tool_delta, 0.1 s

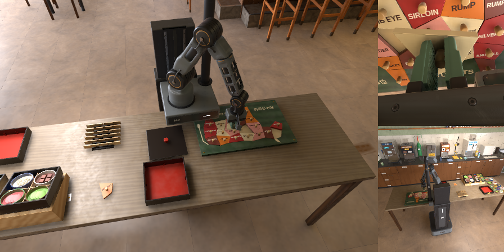R 235 1020 857, -1 100 0, -98 -1 -18, 12. Base. Camera 1148, 0 77 64, 100 0 0

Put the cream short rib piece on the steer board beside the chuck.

R478439508501500500488 B500500500
